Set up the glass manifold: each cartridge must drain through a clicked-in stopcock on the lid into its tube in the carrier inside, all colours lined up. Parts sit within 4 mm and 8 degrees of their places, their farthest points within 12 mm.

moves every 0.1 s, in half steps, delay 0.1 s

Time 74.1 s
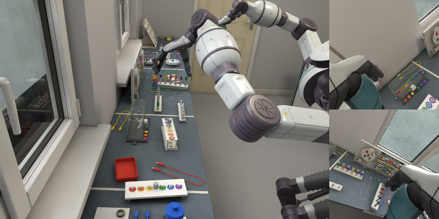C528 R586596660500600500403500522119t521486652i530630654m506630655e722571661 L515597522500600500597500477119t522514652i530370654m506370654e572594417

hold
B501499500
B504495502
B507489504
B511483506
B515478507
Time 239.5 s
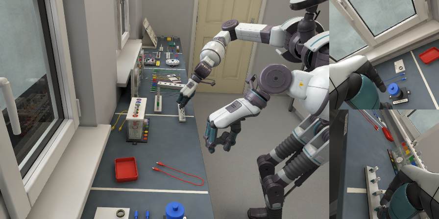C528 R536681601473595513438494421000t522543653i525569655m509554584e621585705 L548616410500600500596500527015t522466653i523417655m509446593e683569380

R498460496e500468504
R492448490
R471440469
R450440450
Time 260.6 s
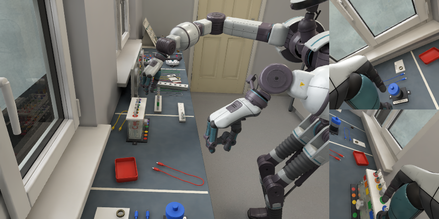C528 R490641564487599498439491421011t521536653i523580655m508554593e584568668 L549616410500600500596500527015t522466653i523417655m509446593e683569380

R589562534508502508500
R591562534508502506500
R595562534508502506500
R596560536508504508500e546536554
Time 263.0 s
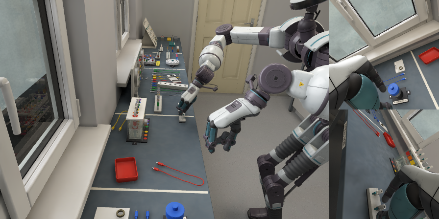C528 R536681583472595513438493422011t521536653i523580655m508554593e609590695 L548616410500600500596500527015t522466653i523417655m509446593e683569380

R500502500t500504501i501493500
hold
Rt500505500i501493500
Rt500506500
Rt500502499i500498499
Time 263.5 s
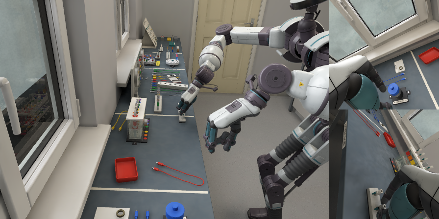C528 R536681583473595513438493422003t521540654i524573655m508554593e609591695 L548616410500600500596500527015t522466653i523417655m509446593e683569380

Rt500505498i501495498m500500498
Rt500505498i501494498m500499496
hold
Rm500500496
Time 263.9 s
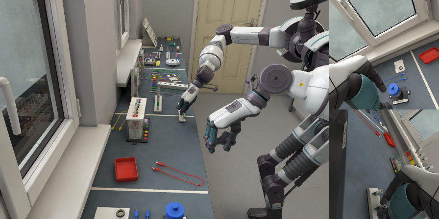C528 R536681583473595513438493422000t521543653i524570655m508554591e609591695 L548616410500600500596500527015t522466653i523417655m509446593e683569380

Rm500500496
Rm500500496
Rm500500497
R500498500
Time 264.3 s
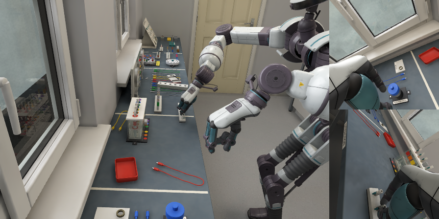C528 R536681583472595513438493422000t521543653i524570655m508554586e609591695 L548616410500600500596500527015t522466653i523417655m509446593e683569380

R500488500
R500474500m500501499
R494458498e494466500
R484446495
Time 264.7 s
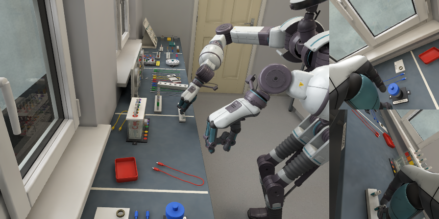C528 R536678583472595513438493422000t521543653i524570655m508554584e609589696 L548616410500600500596500527015t522466653i523417655m509446593e683569380

R459434486
R435430477
R417432469e450444456
R411438468502502498500
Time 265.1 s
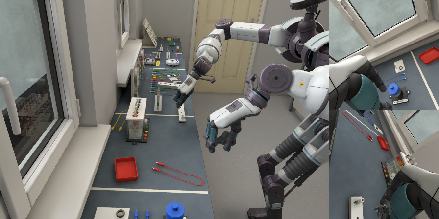C528 R529665580472595513438493422000t521543653i524570655m508555583e605580693 L548616410500600500596500527015t522466653i523417655m509446593e683569380

R407442468
R405444468
R405448468e456464444
R405450468498502502500e455464438
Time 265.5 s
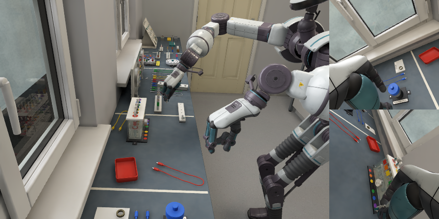C528 R509653573474595514438495422000t521543653i524570655m508555583e594570682 L548616410500600500596500527015t522466653i523417655m509446593e683569380

R403450466
R405454466
R411460470
R421466473e468488441
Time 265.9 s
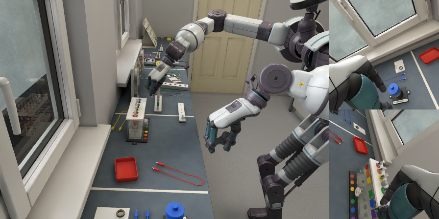C528 R489643566474596514437494423000t521543653i524570655m508555583e585564668 L548616410500600500596500527015t522466653i523417655m509446593e683569380

R435478479
R451490484
R474510491t502505499
R490518498500502502500
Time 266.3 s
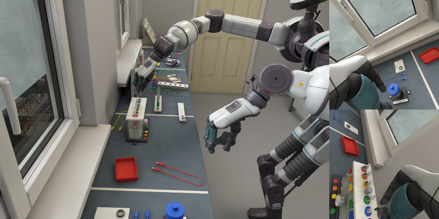C528 R474638561474595514437494423000t521543653i524570655m508555583e579563657 L548616410500600500596500527015t522466653i523417655m509446593e683569380

R498514500
hold
hold
R502500500
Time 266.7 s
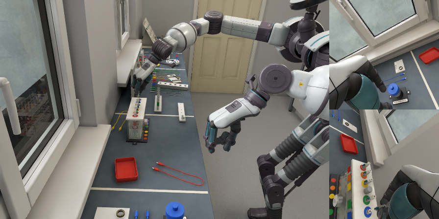C528 R473641561473595514436493423000t522544653i524570655m508555583e578565656 L548616410500600500596500527015t522466653i523417655m509446593e683569380

R502500500500498500500
R500502500500494500500
R500502500500490500500
R500504502500488500500
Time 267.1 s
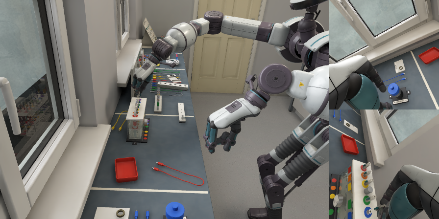C528 R473641561473595514438493422000t522544653i524570655m508555583e578565656 L548616410500600500596500527015t522466653i523417655m509446593e683569380

R500504502500486500500
R500504500500486500500e500504502
R500504500500486500500t500504499
R500502500500488500500
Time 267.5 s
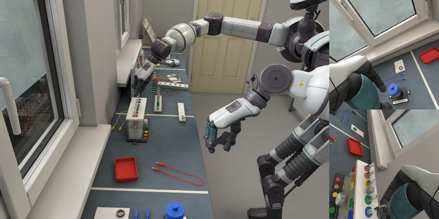C528 R473641561471595511445493416000t522544653i524570655m508555583e578567657 L548616410500600500596500527015t522466653i523417655m509446593e683569380

R502504500502488500500
R502508500502490500500
R500512500500492500500
R500516502
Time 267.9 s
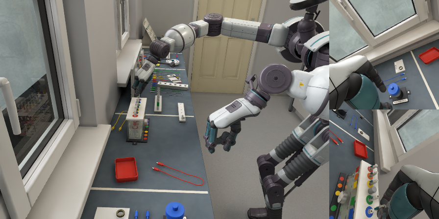C528 R473642561470595510453494412000t522543653i524570655m508555583e578569658 L548616410500600500596500527015t522466653i523417655m509446593e683569380

R500516502
R500518500
R500516500
R500510500
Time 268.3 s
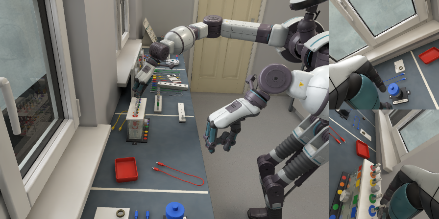C528 R473646561470595509454494411000t522543653i524570655m508555583e578571658 L548616410500600500596500527015t522466653i523417655m509446593e683569380

hold
hold
hold
Rt500502500i500498500
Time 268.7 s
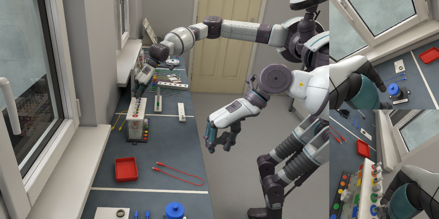C528 R473647561470595509454494411000t522543653i524570655m508555583e578572658 L548616410500600500596500527015t522466653i523417655m509446593e683569380

Rt500501500i500499500
Rt500499500i500501500
hold
Rt500499500i500501500
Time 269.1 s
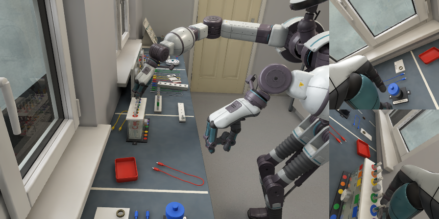C528 R473647561470595509454494411000t522543653i524571655m508555583e578572658 L548616410500600500596500527015t522466653i523417655m509446593e683569380

Rt500499500i500501500
Rt500497500i499503500
hold
Rt500499500i500502500
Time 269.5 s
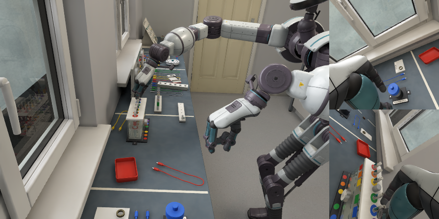C528 R473647561470595509454494411002t522541653i524572655m508555583e578572658 L548616410500600500596500527015t522466653i523417655m509446593e683569380

Rt500501500
R500492500t501500500i500503500
R500476502t500497500i499507500m500499504e502482502
R500470506496500494500m500499506e502486504
